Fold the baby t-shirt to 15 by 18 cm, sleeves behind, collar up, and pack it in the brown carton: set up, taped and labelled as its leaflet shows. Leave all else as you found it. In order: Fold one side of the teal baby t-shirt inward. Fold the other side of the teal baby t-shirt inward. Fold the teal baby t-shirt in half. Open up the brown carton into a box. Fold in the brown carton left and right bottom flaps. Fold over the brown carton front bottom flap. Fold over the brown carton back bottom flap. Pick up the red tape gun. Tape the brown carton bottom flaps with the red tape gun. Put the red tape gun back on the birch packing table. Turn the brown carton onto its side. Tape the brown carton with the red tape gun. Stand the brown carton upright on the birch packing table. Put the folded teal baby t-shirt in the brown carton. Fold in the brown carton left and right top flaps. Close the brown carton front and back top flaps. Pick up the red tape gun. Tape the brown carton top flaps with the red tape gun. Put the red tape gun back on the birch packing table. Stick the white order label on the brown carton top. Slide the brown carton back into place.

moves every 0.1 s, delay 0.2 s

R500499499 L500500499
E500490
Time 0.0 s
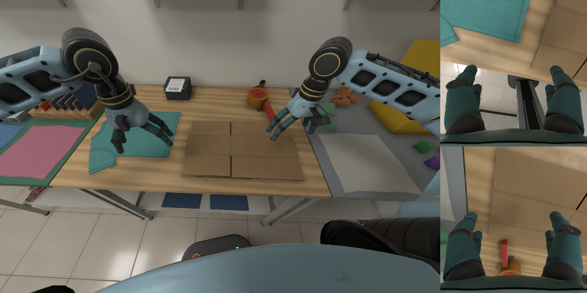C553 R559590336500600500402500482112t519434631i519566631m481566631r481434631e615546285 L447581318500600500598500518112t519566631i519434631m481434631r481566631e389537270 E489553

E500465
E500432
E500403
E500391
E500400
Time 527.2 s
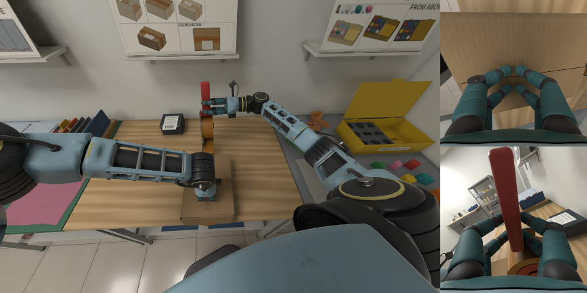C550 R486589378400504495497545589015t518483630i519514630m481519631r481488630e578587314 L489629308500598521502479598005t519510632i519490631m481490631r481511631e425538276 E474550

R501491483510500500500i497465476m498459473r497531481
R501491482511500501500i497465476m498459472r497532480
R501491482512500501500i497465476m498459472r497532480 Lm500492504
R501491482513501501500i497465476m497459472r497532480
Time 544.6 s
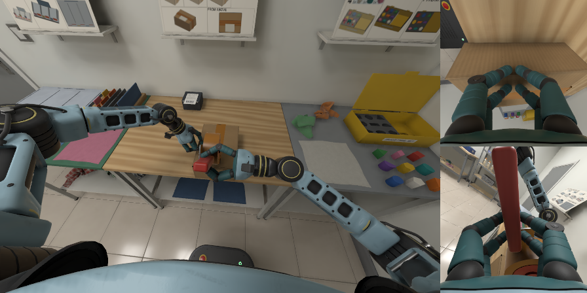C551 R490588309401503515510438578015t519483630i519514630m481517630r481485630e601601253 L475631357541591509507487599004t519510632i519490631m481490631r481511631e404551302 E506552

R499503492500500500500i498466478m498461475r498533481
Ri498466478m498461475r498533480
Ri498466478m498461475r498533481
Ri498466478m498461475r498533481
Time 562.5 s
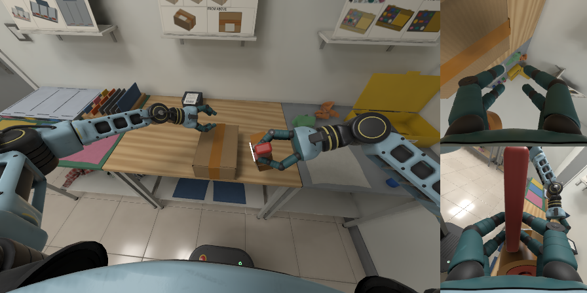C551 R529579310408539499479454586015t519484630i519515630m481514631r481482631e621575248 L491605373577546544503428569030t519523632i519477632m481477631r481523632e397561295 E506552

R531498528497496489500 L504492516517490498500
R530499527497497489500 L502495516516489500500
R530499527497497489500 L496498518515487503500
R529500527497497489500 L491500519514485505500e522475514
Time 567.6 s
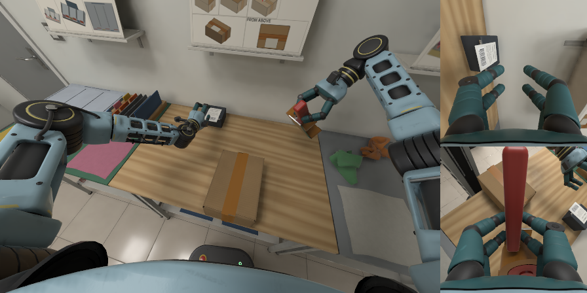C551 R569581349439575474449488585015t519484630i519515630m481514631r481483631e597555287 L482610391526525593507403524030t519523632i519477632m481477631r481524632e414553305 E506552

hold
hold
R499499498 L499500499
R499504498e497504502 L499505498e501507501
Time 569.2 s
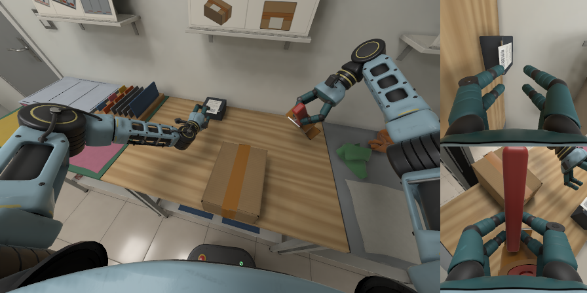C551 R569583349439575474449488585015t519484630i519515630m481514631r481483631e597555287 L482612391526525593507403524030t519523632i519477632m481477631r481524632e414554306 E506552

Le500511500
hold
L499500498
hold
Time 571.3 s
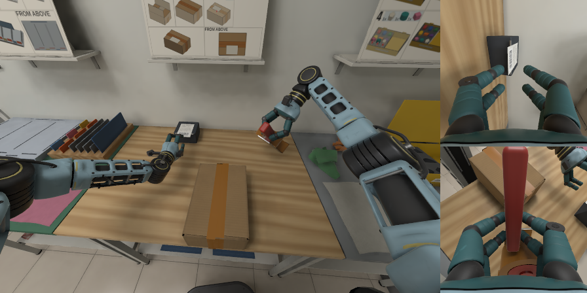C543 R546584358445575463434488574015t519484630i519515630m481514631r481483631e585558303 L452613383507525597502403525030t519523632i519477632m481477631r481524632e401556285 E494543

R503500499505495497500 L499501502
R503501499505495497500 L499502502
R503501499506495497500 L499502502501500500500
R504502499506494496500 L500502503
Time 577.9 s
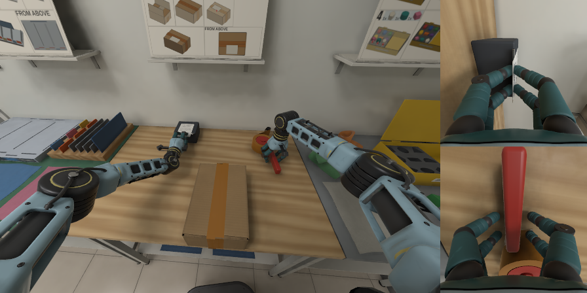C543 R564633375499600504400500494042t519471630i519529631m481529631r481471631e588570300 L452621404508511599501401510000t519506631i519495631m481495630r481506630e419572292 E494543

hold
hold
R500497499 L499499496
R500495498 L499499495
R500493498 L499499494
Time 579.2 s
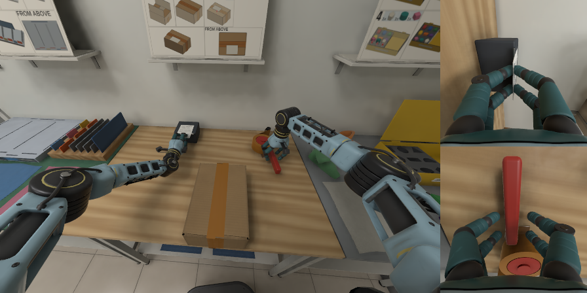C543 R564629375499600504400500494042t519471630i519529631m481529631r481471631e589569300 L452620401508511599501401511000t519506631i519495631m481495630r481506630e416571291 E494543

R500491497 L499497493
R500491496e499495503 L499497492
R499490496e499493503 L499497490
R499491497 L499497492
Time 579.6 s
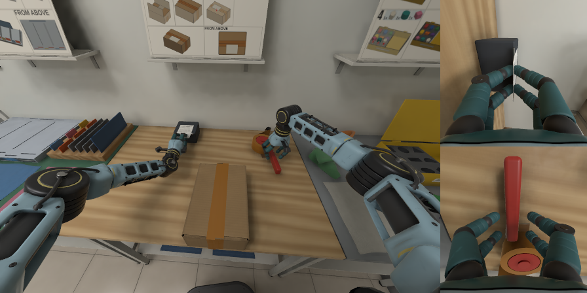C543 R564627374499600504400500494042t519471630i519529631m481529631r481471631e590568299 L452620400508511599501401511000t519506631i519495631m481495630r481506630e415570290 E494543

R499492498 L499498495e500497501
R500493499 L500498496
R500492498 L500497495
R499491498 L500496494
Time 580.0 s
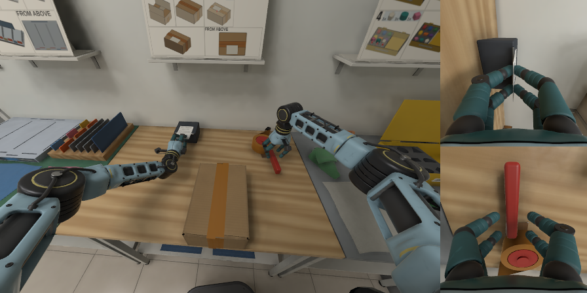C543 R564624374499600504400500494042t519471630i519529631m481529631r481471631e591566299 L452620398508511599501401511000t519506631i519495631m481495630r481506630e413570290 E494543

R499491497 L500497493
R500492497 L499497494
R500495498
hold
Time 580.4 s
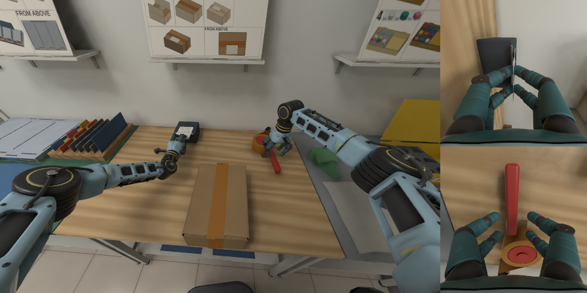C543 R564621374499600504400500494042t519471630i519529631m481529631r481471631e591565299 L452619396508511599501401511000t519506631i519495631m481495630r481506630e412568290 E494543

hold
hold
R500496496 L500494497
R501492493 L500489495
R502488491501500499500 L500484492
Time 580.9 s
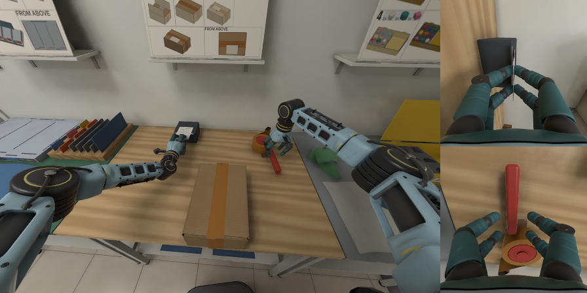C543 R564621374499600504400500494042t519471630i519529631m481529631r481471631e591565299 L452619396508511599501401511000t519506631i519495631m481495630r481506630e411568290 E494543

R503486489502500499500 L500481491
R503484487 L499479489499500500500
R503483485502500500500 L500478487
R504481483502500500500 L500477484
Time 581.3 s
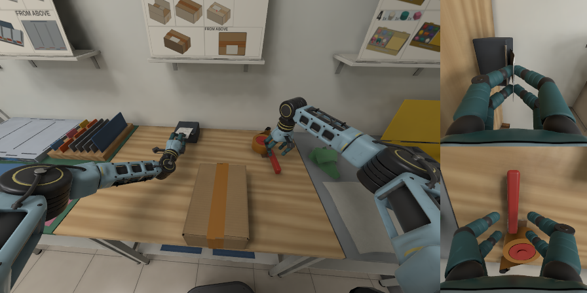C543 R565618372500600505400500494042t519471630i519529631m481529631r481471631e594564298 L452615394508511599501401511000t519506631i519495631m481495630r481506630e409565289 E494543

R504479482503500500500 L502477481498500500500
R505478479503500500500 L504476478498500500500
R505479478503500500500 L507476475497500500500e487479493
R506480476503500500500 L509477473497500500500e489479494
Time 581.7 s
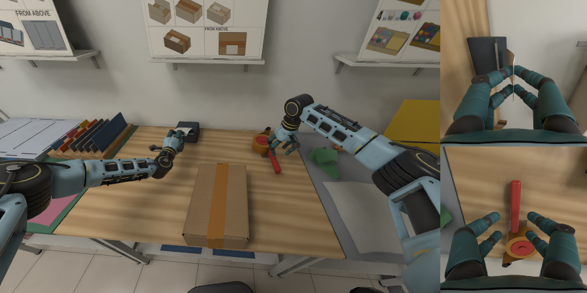C543 R566612367500600508400501494042t519471630i519529631m481529631r481471631e600562294 L452608390508512599501401512000t519506631i519495631m481495630r481506630e404560287 E494543

R506481476503500500500 L512478471497500500500
R506482475504500500500 L513480470497500500500
R506484474505500500500 L515482468496500500500
R506485473506500500500 L515484468496500500500
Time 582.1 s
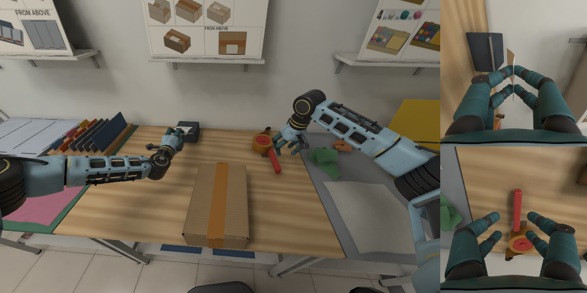C543 R568605360501599512400501494042t519471630i519529631m481529631r481471631e607560288 L454600382508516598501401516000t519506631i519495631m481495630r481506630e399553285 E494543

R506485472507500500500 L516486468496500500500
R507485471507500499500 L515487468497500501500
R506486471506500499500 L515488468497500501500
R507487471506500499500 L515489468496500500500e501489499
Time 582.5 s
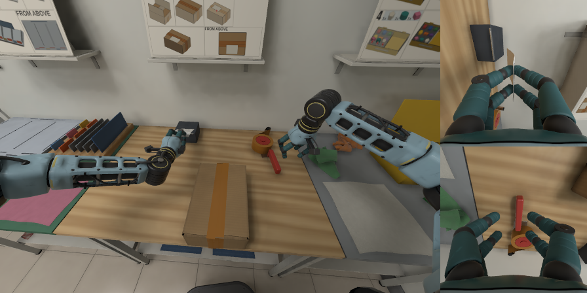C543 R570600352501598519400502495042t519471630i519529631m481529631r481471631e614559280 L459595372508520598501402520000t519506631i519495631m481495630r481506630e397549283 E494543

R507488471506500500500 L515490468496500500500
R507489471506500500500 L515491469496500500500
R506489471506499500500 L515493470497500500500
R506491473505500499500 L514494472497500500500
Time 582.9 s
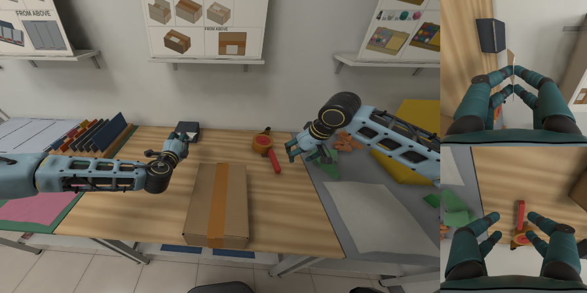C543 R572596343502596527400503495042t519471630i519529631m481529631r481471631e620556271 L464592361508524597502403524000t519506631i519495631m481495630r481506630e396545282 E494543

R505493475505500500500 L513495474497500500500
R505494478504500500500 L512496477497500500500
R504495480504500500500 L511497479
R503496482503500500500 L509498482498500500500
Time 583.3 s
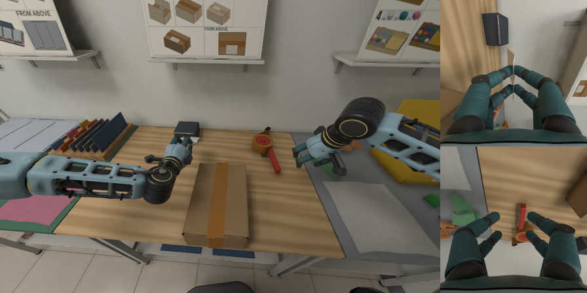C543 R574593335502594533400504495042t519471630i519529631m481529631r481471631e624554261 L469590352507528596502404528000t519506631i519495631m481495630r481506630e397544282 E494543

R502497485503500500500 L507499485
R501498489 L504500490
hold
hold
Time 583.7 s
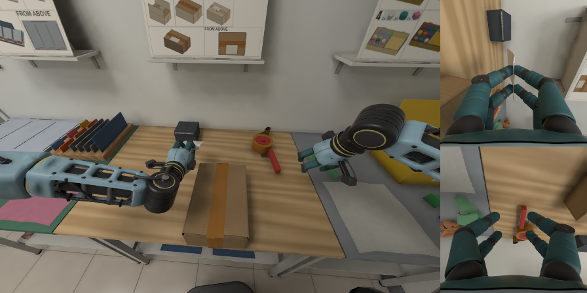C543 R576592329502593537400504495042t519471630i519529631m481529631r481471631e625551253 L472589346507530595502405530000t519506631i519495631m481495630r481506630e398543283 E494543

L499499499
L499499499
hold
B496501503
B484502513
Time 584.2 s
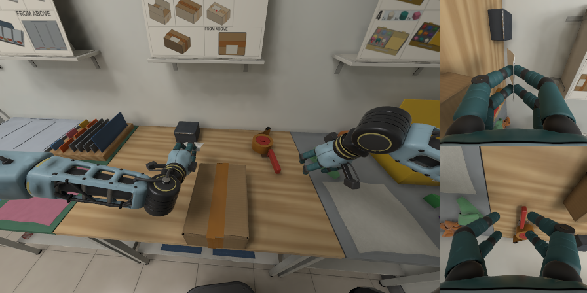C543 R576592328502592538400504495042t519471630i519529631m481529631r481471631e626551251 L473589345507530595502405530000t519506631i519495631m481495630r481506630e399543284 E494543

L499499498500500500500 B468504526
B454505537
B446506543
B445506543
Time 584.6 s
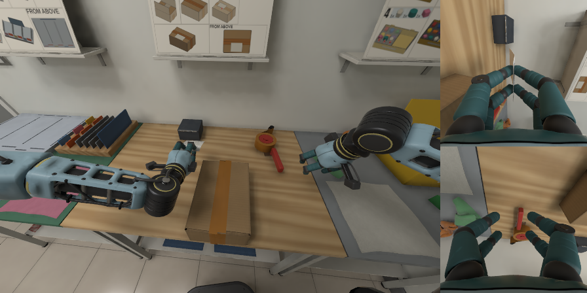C543 R576592327502593537400504495042t519471630i519529631m481529631r481471631e625550248 L473590344507531595502405531000t519506631i519495631m481495630r481506630e398543281 E494543

B452505538
B466503528
B483502514
hold
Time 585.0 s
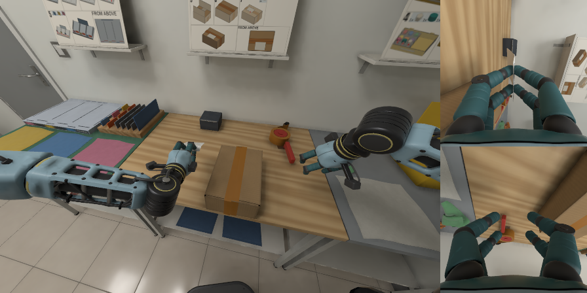C542 R576591328502592538400504495042t519471630i519529631m481529631r481471631e626551253 L473589346508530595502405530000t519506631i519495631m481495630r481506630e399543286 E494543

hold
hold
hold
hold
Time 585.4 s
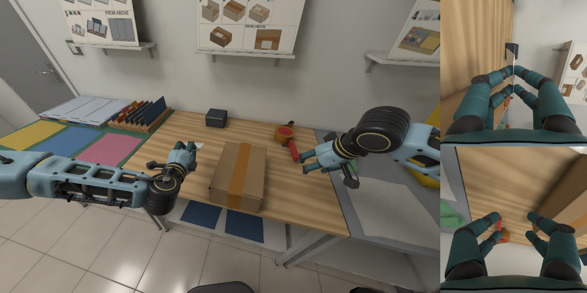C543 R576592328502593538400504495042t519471630i519529631m481529631r481471631e626551251 L473589346507531595502405531000t519506631i519495631m481495630r481506630e399543284 E494543

hold
hold
hold
E496500
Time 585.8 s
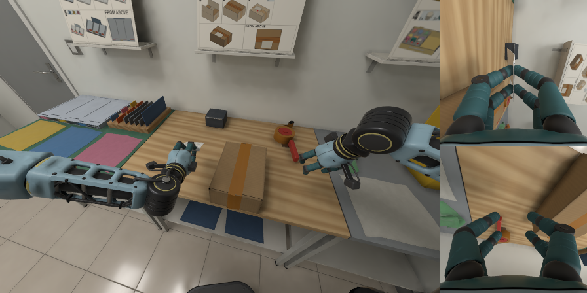C543 R576591328502592538400504495042t519471630i519529631m481529631r481471631e626551251 L473589345507530595502405530000t519506631i519495631m481495630r481506630e399543284 E494543

E482500
E467500
E462500
hold
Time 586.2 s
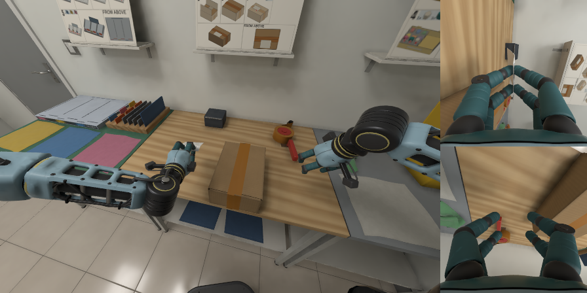C543 R574592329501593538400504493042t519471630i519529631m481529631r481471631e625551253 L471589345506531595502405531000t519506631i519495631m481495630r481506630e398543282 E493543

hold
Lt500487493i500520488m500518489r500482489
Lt500488493i500520487m500517490r500483490
hold
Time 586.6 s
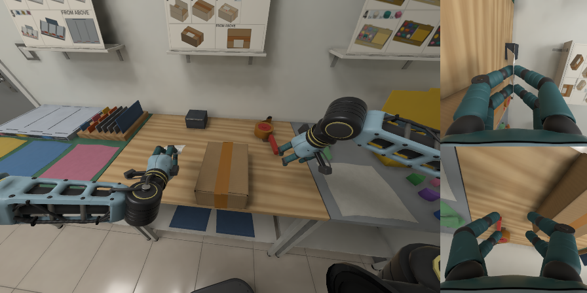C543 R561592338496593538402504481042t519471630i519529631m481529631r481471631e622551269 L457589340494531595498405531000t519506631i519495631m481495630r481506630e392543269 E486543

Lm500516490r500484490
Lt500489493i500518488m500515490
R499499500500501500500t500509500i500491500m500491500r500509500 L500499499i500519488m500516490
R497498502500503501500t500511500i500489500m500488500r500512500 L502500499t500488494
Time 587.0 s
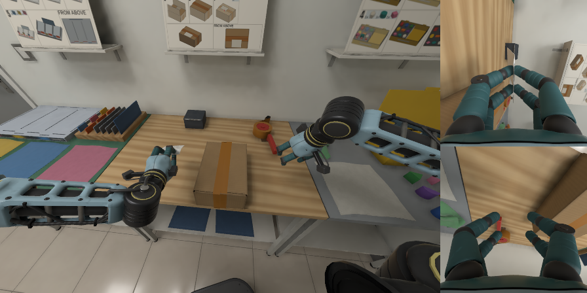C543 R560591338496593538402504480042t519471630i519529631m481529631r481471631e621551270 L456589340493531595498405531000t519506630i519495630m481495630r481506630e392543268 E486543

R494496504499506501500t500511500i500489500m500488500r500512500 L503500499500501500500i500519489r500483491
R492495506499508501500t500511500i500489500m500488500r500512500 L505500499t500487494
R490495508498510501500t500503501i500497500m500497500r500503500 L506500499499501500500m500517491
R488495509499512502500t500504499i500492498m500492497r500508497 L507500500499501500500t500488494i500518489m500516491r500484491
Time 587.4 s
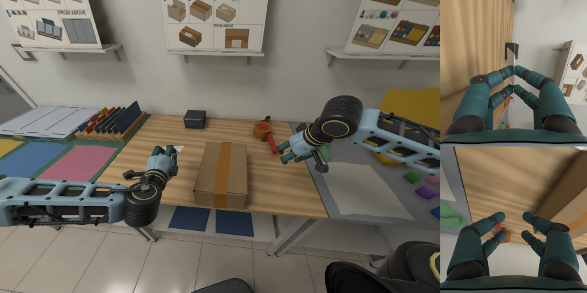C543 R560591339497593538402503483024t519481630i519520631m481520631r481481631e621551271 L457589340493531595498405531000t519506630i519495629m481495629r481506629e392543269 E486543

R487495510498513503500t500504500i500496500m500496500r500504500 L508501500499502500500t500487494i500520489m500517491r500482491
R486494511498514503500 L509501500
R484494512498516503500i500498501 L509501499499502500500
R482495513498517503500t500502499i500495499m500496499r500504499 L510501500499502500500
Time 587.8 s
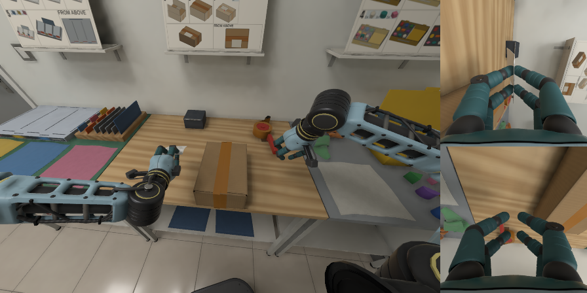C543 R557590342499593536400501495010t519487630i519513630m481512630r481488630e618553278 L459589340495532595498405532000t519506630i519495630m481495629r481506629e394543270 E486543

R480495514498518503500t500500501i500499500m500499500r500501500 L511501500499502500500
R479496515497520503500t500503499i500495498m500495498r500505498 L512501500499502500500
R478496515497521503500t500507497i500490495m500489495r500511495 L513501500499502500500
R477496515497522504500t500499500i500501501m500501501r500498501 L514501500499503500500
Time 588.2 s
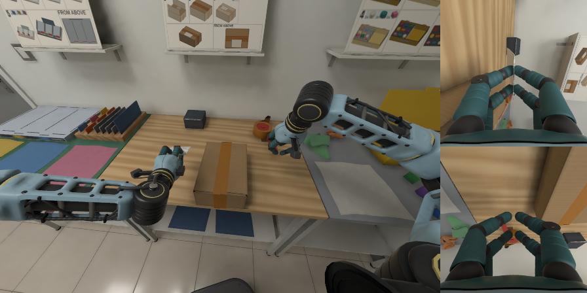C543 R552588347502594533401498514003t519490630i519510630m481509630r481491630e612555288 L462590341497533594499405533000t519506630i519495630m481494629r481505630e396543272 E486543

R476496514497522504500t500497501 L514501500498503500500
R475497514497522504500m500504502r500496502 L514501500498503500500
R474497513497522504500 L514501500498503500500
R473498513497522504500e470498523 L513501501
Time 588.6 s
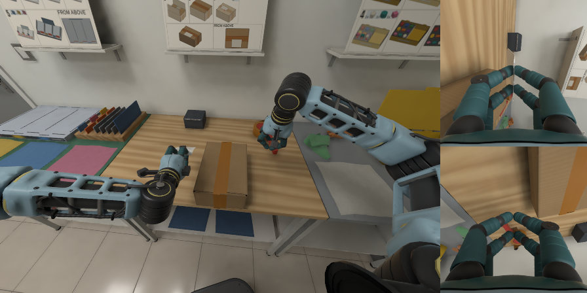C543 R545587352506596528407495537001t519491630i519508630m481508630r481491630e604557298 L467591341499534594500406534000t519506630i519495630m481494629r481505630e398543274 E486543

R473498512497522504500e472493520 L514501500499503500500
R473498511498522504500e471490519 L514501500
R473498510498522504500e473491516 L514501500499503500500
R473499509497522504500e473490515 L514502500499503500500
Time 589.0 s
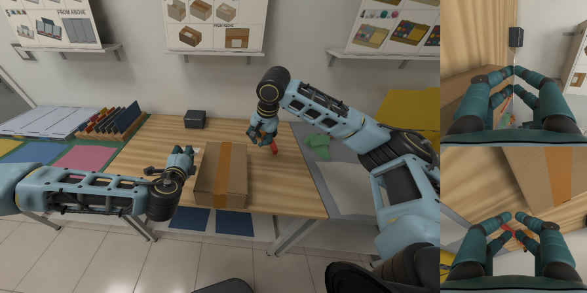C543 R536587356508597522420493559004t519490631i519510631m481510631r481490631e594557306 L472591341501536593501407536000t519506630i519495630m481494629r481505630e401543276 E486543

R473499509497522504500e473491514 L514501500498503500500
R472500509497522504500e471494513 L514502500
R471501508497522504500e470497513 L514501501498502500500
R471502508497522504500e469499511 L514501501499503500500
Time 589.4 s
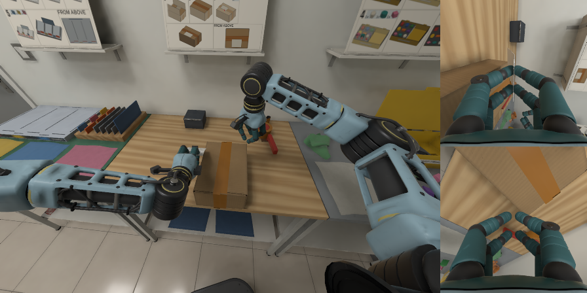C543 R528587360509598516438493578004t519490631i519510631m481510631r481490631e585554311 L477592342504537593502407537000t519506630i519495630m481494629r481505630e404544278 E486543

R471504507497522504500e469501510 L514501500499503500500
R470506507498522504500e469502508 L513501500499503500500
R470507506498521504500e469502507 L513501500
R471508506498520504500e470501506 L513501500499502499500
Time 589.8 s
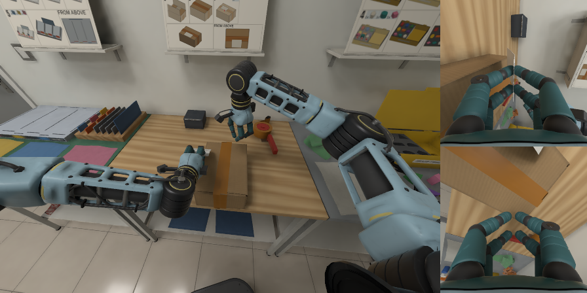C543 R518588363508599510459494591004t519490631i519510631m481510631r481490631e575553315 L481593342507539592503408539000t519506630i519495630m481494629r481505630e407544280 E486543

R472508505498519504500 L513501500499502499500
R474508505498518504500 L512501500498502500500
R475508504498516503500 L510501500499502500500
R477508503498515503500 L509500500499502500500
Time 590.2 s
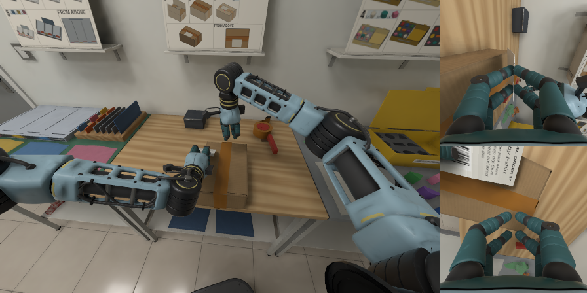C543 R509590365506600505482496598004t519490631i519510631m481510631r481490631e565553317 L486593343509540591504408540000t519506630i519495630m481494629r481505630e410544281 E486543

R479507502498514503500 L509500500499502500500
R481506502499513503500 L508500500
R483506501499511502500 L507500499499502500500
R485506501499510502500 L507501499
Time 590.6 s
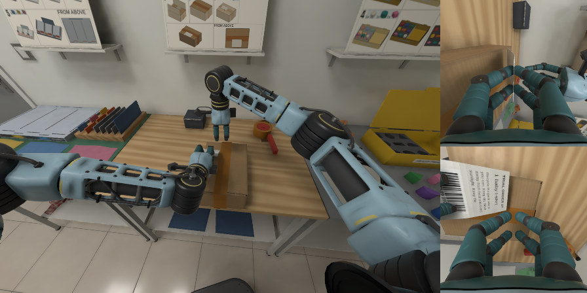C543 R501593367503600502500498600004t519490631i519510631m481510631r481490631e557554318 L489593343511541590505409541000t519506630i519495630m481494629r481505630e412545282 E486543

R488505500499508502500 L505500499
Lt500486494i500520489m500519490r500482490
hold
hold
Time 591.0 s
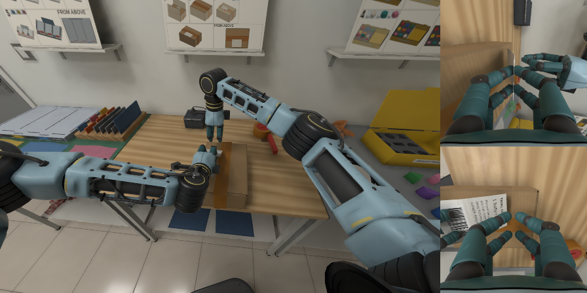C543 R496595368501600500512500599004t519490631i519510631m481510631r481490631e552555318 L491594343512542590506409542000t519506630i519495630m481494629r481505630e414545283 E486543

hold
L500500499
hold
hold
R500499499 L500500499
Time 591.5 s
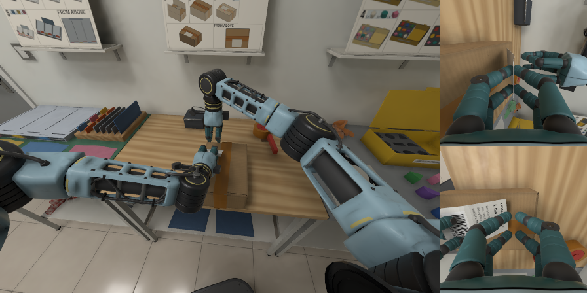C543 R495595368500600500514500599004t519490631i519510631m481510631r481490631e551555318 L492594343512542590506409542000t519505630i519494630m481495630r481506630e414545283 E486543

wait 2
R500501499 L500502499
R500502498 L500503499
R500504497 L500506499
R500505496 L500507498
R500506496 L500508498
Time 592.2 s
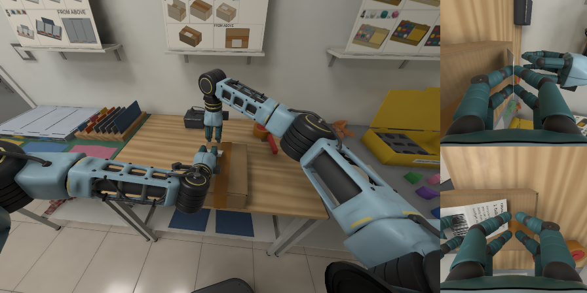C543 R495596368500600500514500599004t519490631i519510631m481510631r481490631e551555318 L492595343512542590506409542000t519505630i519494630m481495630r481506630e414545283 E486543

R500507495 L500509497
R500507495 L499510495499500500500
R500508494 L499512493498500500500
R500508493 L499511492497500501500
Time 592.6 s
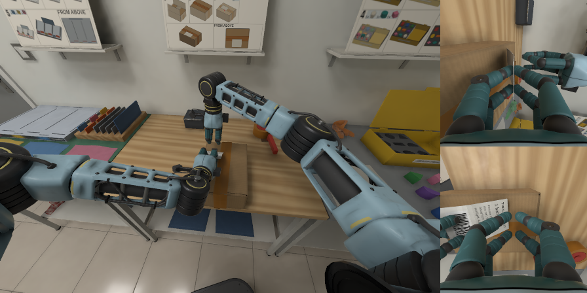C543 R495598367500600500514500599004t519490631i519510631m481510631r481490631e552556318 L492597343512542590506409542000t519505630i519494630m481495630r481506630e414547284 E486543

R500508493 L499510493497500501500
R499507493 L500508494496500501500
R499507493 L500507496495500500500
R499507492 L500506497494500500500
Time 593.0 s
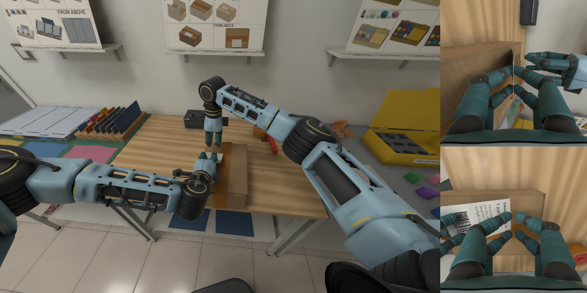C543 R495600365500600500514500599004t519490631i519510631m481510631r481490631e554558318 L491601341512545589506410544000t519505630i519494630m481495630r481506630e414548284 E486543

R499507492 L500506498494500501500
R499506492 L500505498494500501500
R500505492 L500504498494500501500
R500504492 L500503498495500500500e501495500
